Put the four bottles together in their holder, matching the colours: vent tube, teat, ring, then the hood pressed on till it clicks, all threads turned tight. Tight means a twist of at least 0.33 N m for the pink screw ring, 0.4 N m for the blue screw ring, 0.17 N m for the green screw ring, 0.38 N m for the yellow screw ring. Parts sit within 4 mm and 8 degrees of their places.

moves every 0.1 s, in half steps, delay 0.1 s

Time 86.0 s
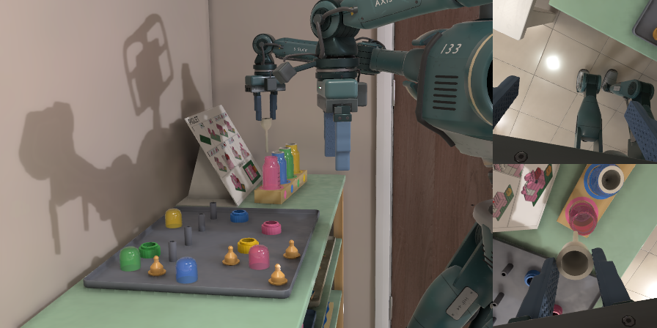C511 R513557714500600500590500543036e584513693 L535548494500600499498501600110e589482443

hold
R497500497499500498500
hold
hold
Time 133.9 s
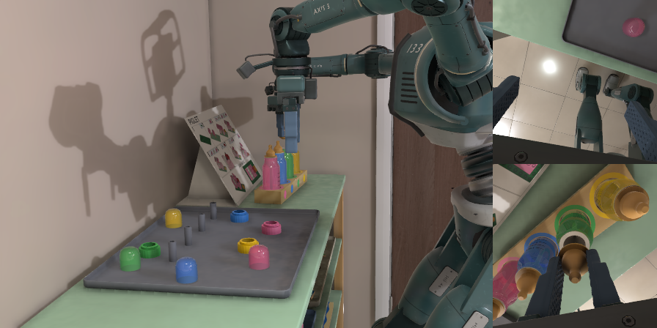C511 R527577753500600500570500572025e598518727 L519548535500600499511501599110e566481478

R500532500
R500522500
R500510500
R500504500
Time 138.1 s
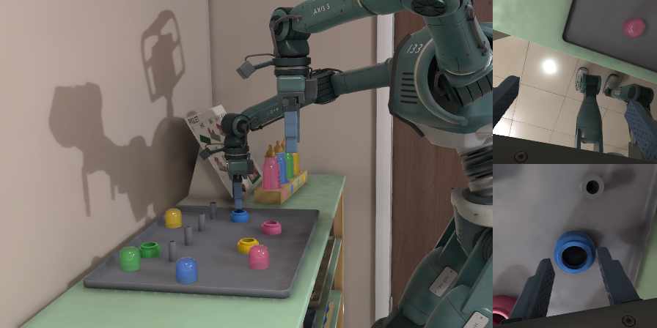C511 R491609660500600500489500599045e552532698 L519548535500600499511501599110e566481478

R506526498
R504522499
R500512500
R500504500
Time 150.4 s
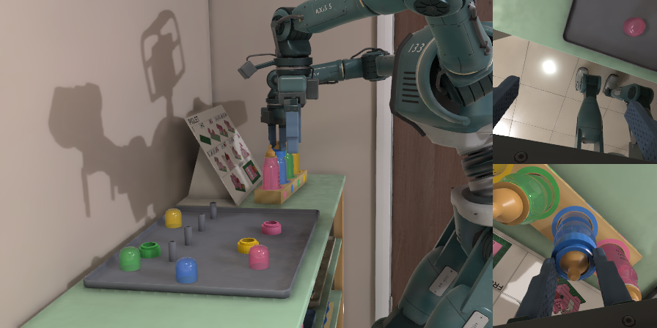C511 R521584734500600500551500414037e595520727 L519548534499600500511500599110e566481478

R501550502498612501500e500504500
R501552502497610499500e496508500
R501554502497612499500e497510499
R500556500497610499500e496508500
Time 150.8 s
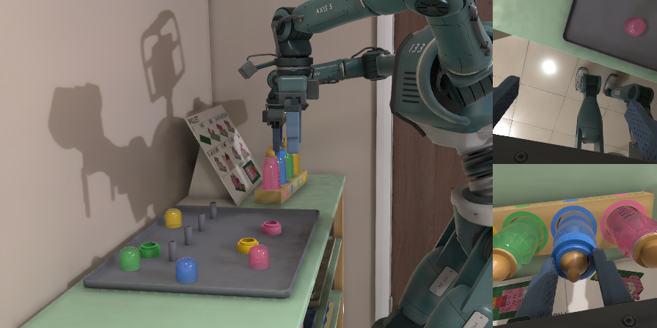C511 R521584734499600501471500404037e595520727 L519548534499600500511500599110e566481478

R502558499497606499500
R500558500496602500500
R500558500496602500500
R500558500496600500500
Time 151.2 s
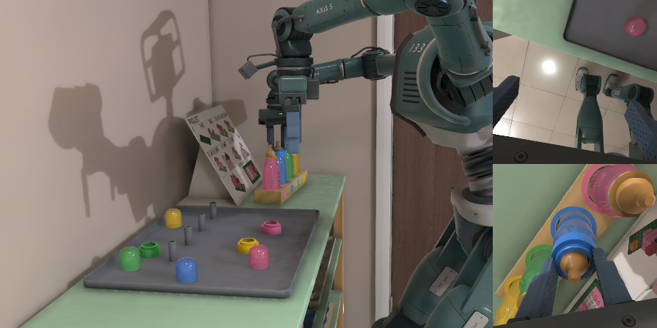C511 R521584734500600502411501454037e594519727 L519548534499600500511500599110e566481478

R500558500496600501500
R500558500496596501500
R501558504494578502500
R501556508494554502500
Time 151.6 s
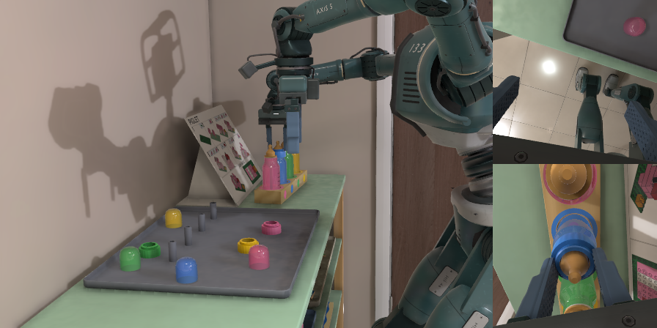C511 R521584734501600501403501524037e594520726 L519548534499600500511500599110e566481478

R496508506499494498500
R495508504
hold
hold
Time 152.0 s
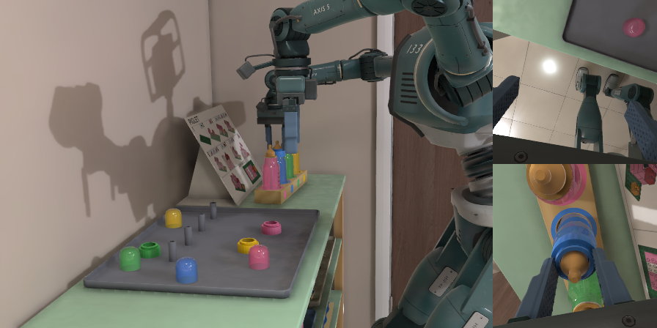C511 R521584735502600499405502532037e594520726 L519548535500600499511501599110e566481478

R498510501501500502500
R498512501
R498524501501504502500
R498536501501506502500
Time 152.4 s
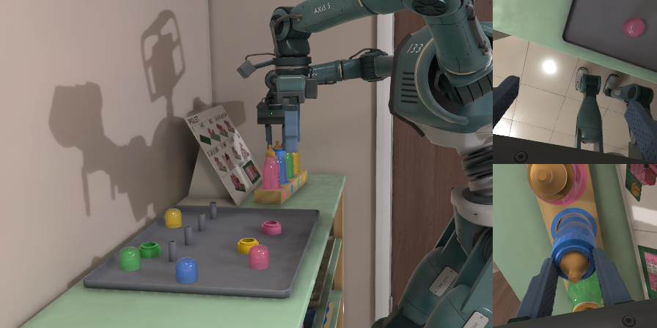C511 R521584734502600500405501532037e594520726 L519548535500600500511501599110e566481478

R499540503500510500500
R497540503500516500500
hold
hold
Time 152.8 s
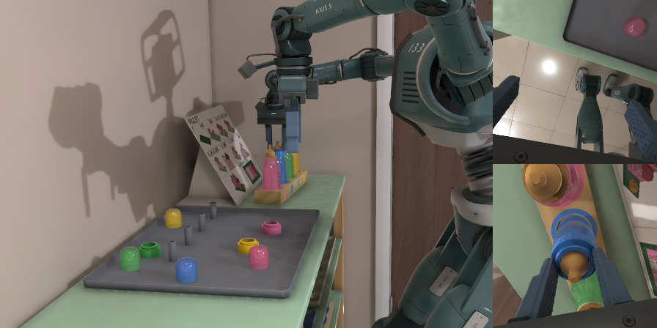C511 R521584734501600500408501538037e593520726 L519548534499600500511500599110e566481478

R501522502501504502500
R501504502501504504513
R500498500
R499490498501502502504
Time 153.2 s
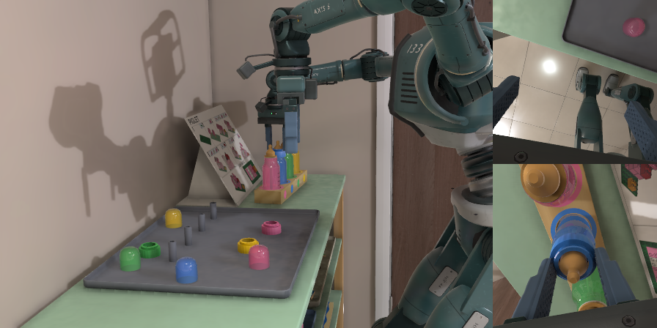C511 R521584734500600500408500539046e595520727 L519548535500600499511501599110e566481478

R502470499
R500456500501498502500 L500502500
R499450492500488500500
R499452481500472500500
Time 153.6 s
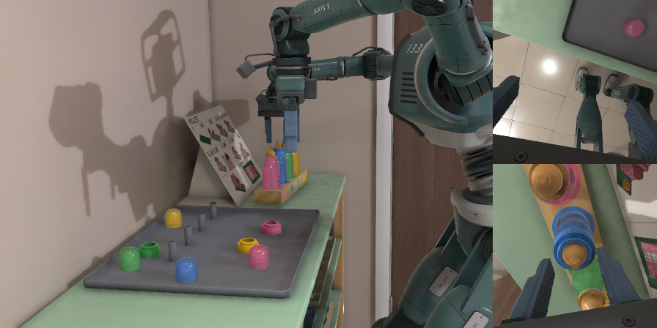C511 R521577734499600501408499538045e596519727 L519548535500600499511501599110e566481478

R497466465500446500500
R494484451500422500500
R493498443500410500500
R493502443502410499500e492496497
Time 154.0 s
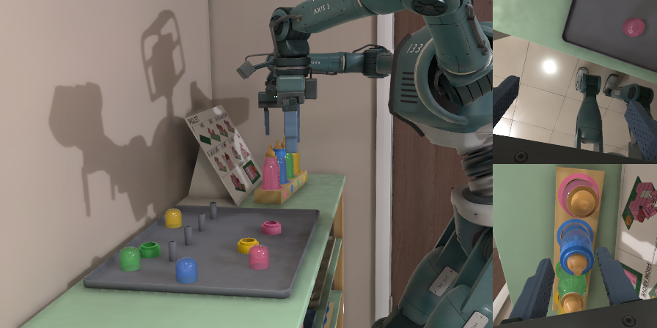C511 R520570725499600500400499493045e596518727 L519548535500600499511501599110e566481478

R493502443502408499500e489494498
R493502443500406500500e486496497 Le501498502
R495502442499408498500
R495500442500410500500
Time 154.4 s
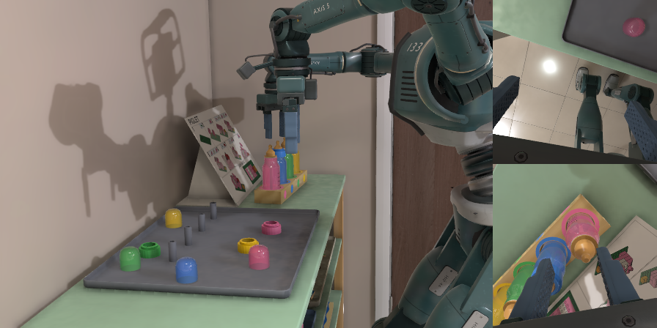C511 R519571713499600500429500430045e594517726 L519549535500600499511501599110e566481478

R493504443500410500500
R494508445500410500500
R494510445502410499500
R494514445502410499500e476500494
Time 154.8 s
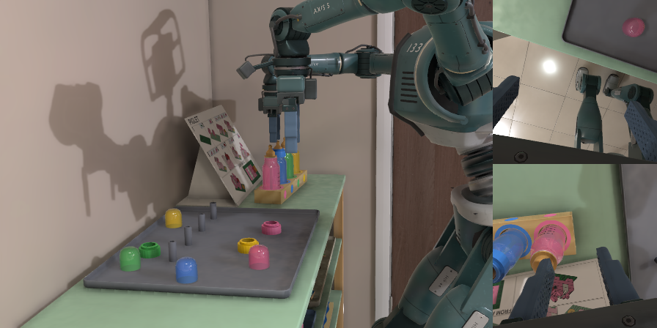C511 R518572700499600500489500401045e590518725 L519548535500600499511501599110e566481478

R494518445500412500500e476500494
R493520447500414500500e476502492
R495524448500416500500e475506490
R493526449500418500500e475504490
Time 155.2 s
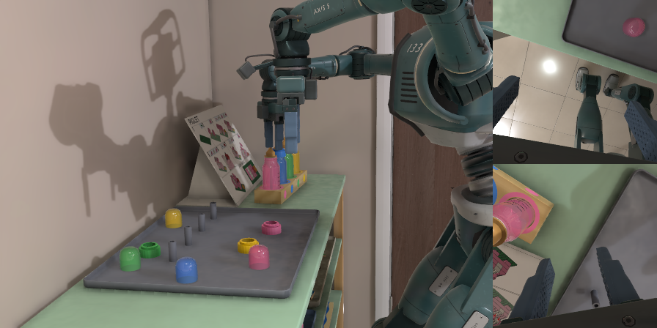C511 R516576688499600500553501415045e584518723 L519548535500600499511501599110e566481478

R495528448500418500500
R493528449500418500500
R494528451502420499500
R496528450502420499500
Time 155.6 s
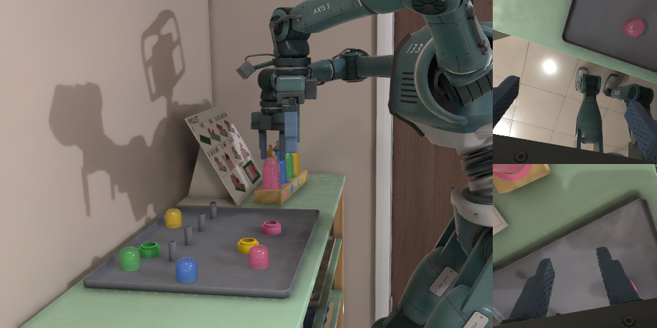C511 R515582677500600500593500462045e578520721 L519548535500600499511501599110e566481478

R496528450500420500500
R493530449500420500500
R494528451500420500500
R494528451500420500500
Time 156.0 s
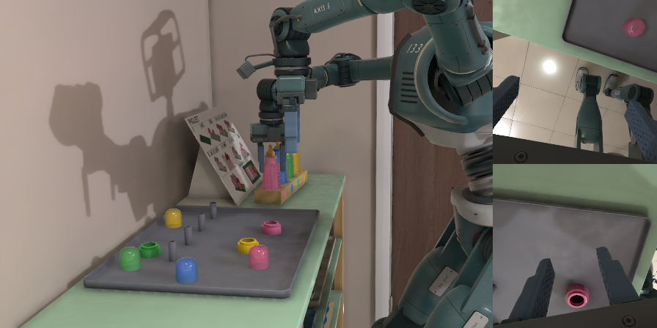C511 R514588666500600500598500522045e571522716 L519548535500600499511501599110e566481478

R496528450500420500500e467504476
R494528451500420500500
R494528451502420499500
R495530448502418499500
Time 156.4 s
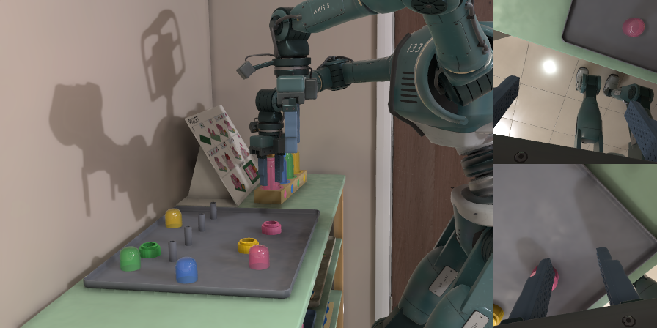C511 R513594655500600500567500574045e564524711 L519548535500600499511501599110e566481478

R494528451501420502500
R494528451500422500500
R495528448500420500500
R494526451500420500500
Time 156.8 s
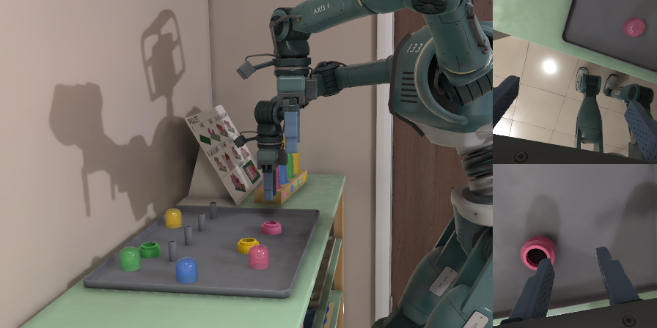C511 R512600644500600500513500599045e556527704 L519548535500600499511501599110e566481478

R496528450500418500500
R495528453500424500500
R496528463500440500500
R496526478501462502500
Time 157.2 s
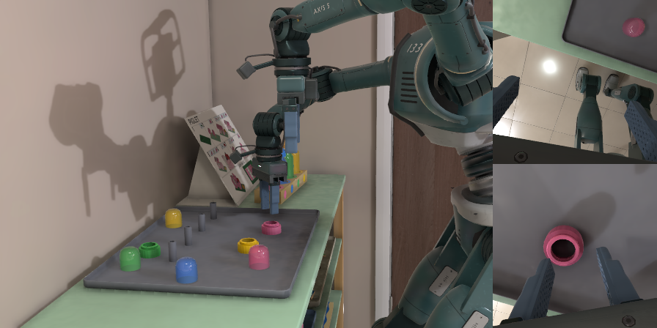C511 R511606633500600500456500590045e550530696 L519548535500600499511501599110e566481478

R498516490501482502500
hold
hold
hold
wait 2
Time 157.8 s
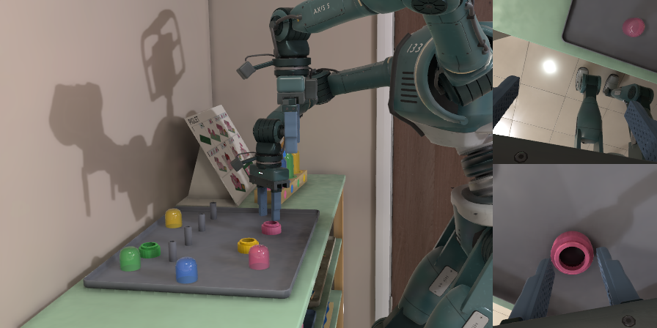C511 R511609631499600500445499584045e549532693 L519548535500600499511501599110e566481478

R501500502
hold
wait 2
R504510499499500498500
R507520495
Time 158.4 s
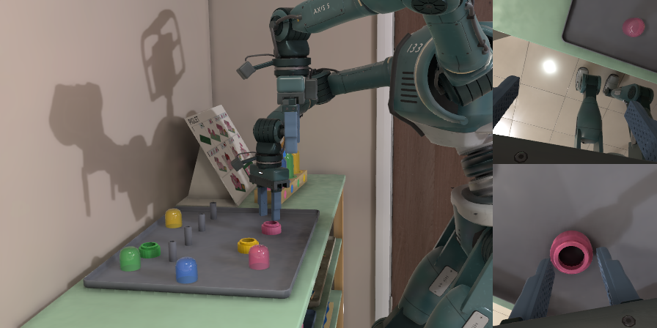C511 R511609631499600500445499584045e549532693 L519548535500600499511501599110e566481478

R507524495
R502520499
R500512500
hold
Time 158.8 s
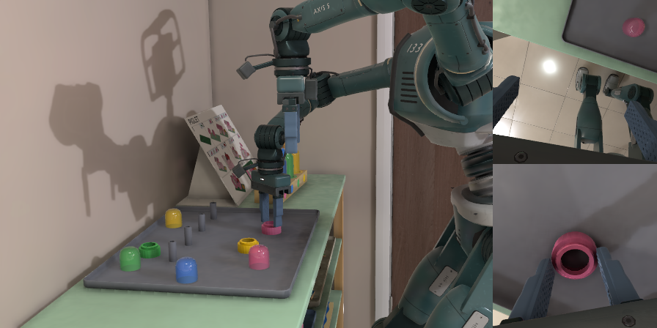C511 R512614631500600500445500584045e549534692 L519548535500600499511501599110e566481478

hold
R500502500502500499487
hold
hold
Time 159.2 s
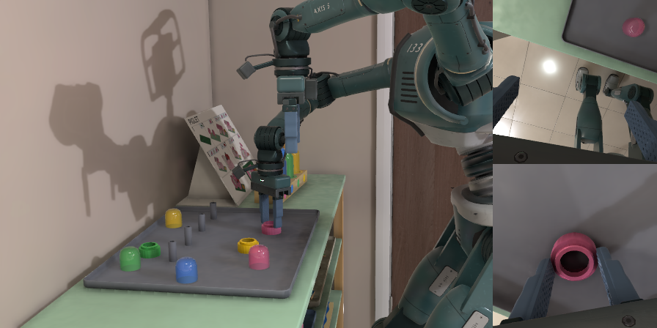C511 R512614631500600500445500584041e549534692 L519548535500600499511501599110e566481478

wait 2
R500502500500500500492
R500490504500502500500
R500464511500504500500
R501442530500508500500e511460530
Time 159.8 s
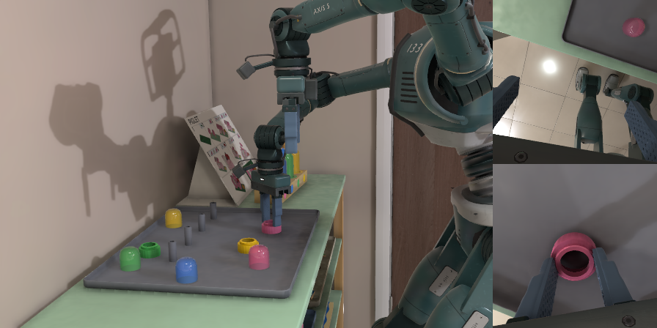C511 R512612631500600500446500584038e549534692 L519548535500600499511501599110e566481478

R503434559500516500500
R503436580499524498500
R503440591499528498500
R505444590500526500500
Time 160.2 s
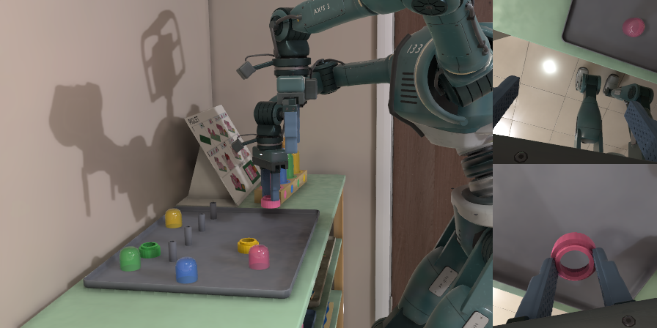C511 R513598645500600500458500591038e554526702 L519548535500600499511501599110e566481478

R505446592500526500500
R503446591500528500500
R503448591502528499500
R504446593502528499500
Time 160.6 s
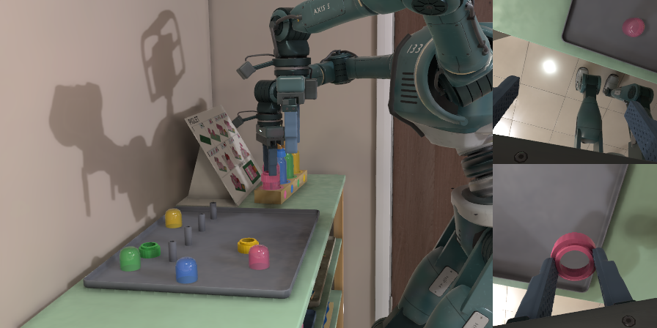C511 R513586665500600500478500598038e567520714 L519548535500600499511501599110e566481478

R504446593500526500500
R504446593500526500500
R505448592500528500500
R504452595500528500500e541480516
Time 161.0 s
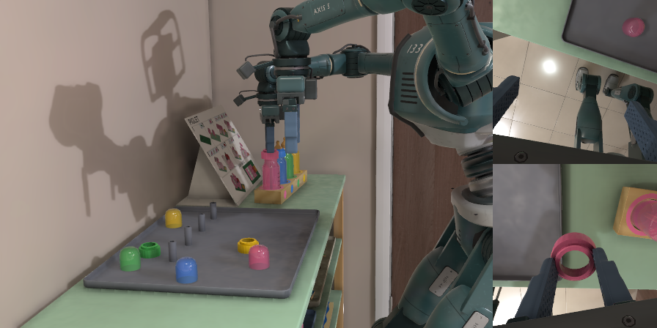C511 R514574686500600500499500600038e579516721 L519548535500600499511501599110e566481478

R505458597500528500500
R503470597502528499500
R503488591502528499500
R504502571502522499500
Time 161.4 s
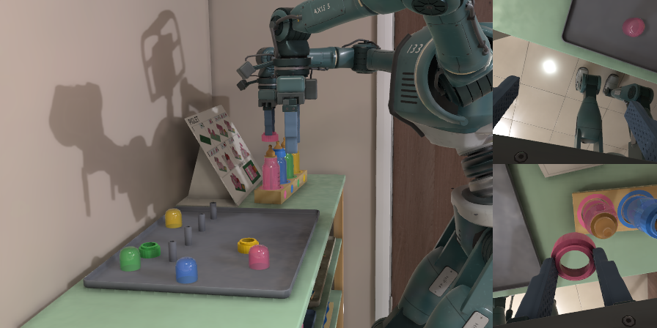C511 R514566707500600500520500598038e587514724 L519548535500600499511501599110e566481478

R502514544500512500500
R499516520500506500500
R500510506
hold
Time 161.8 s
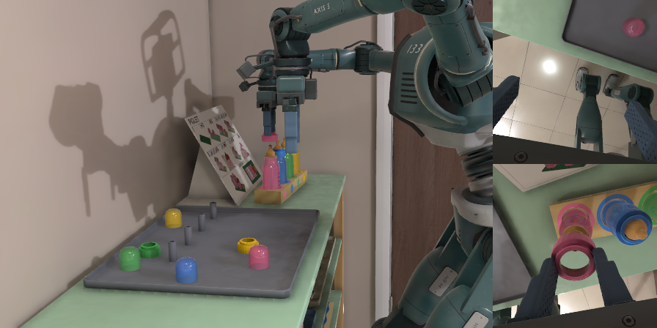C511 R515569715501600500529500596038e589515725 L519548535500600499511501599110e566481478

hold
hold
R501516502
R501532502
R501540502
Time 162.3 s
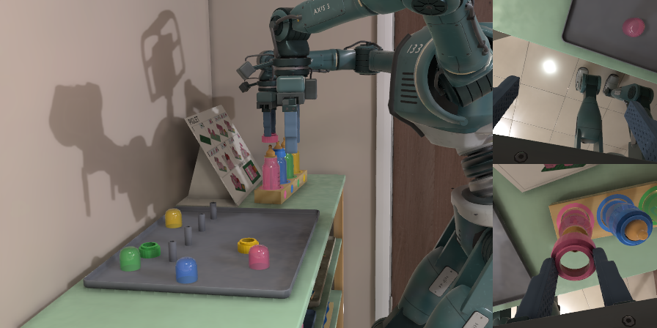C511 R515570715501600500529500596038e589515725 L519548535500600499511501599110e566481478

R500540500
R500534500
R500528500
R500520500
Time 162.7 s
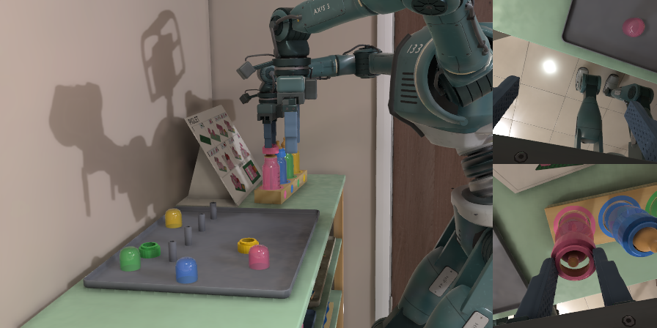C511 R515578716501600500529500596038e589517725 L519548535500600499511501599110e566481478

R500516500
R500508500
R500508500
hold
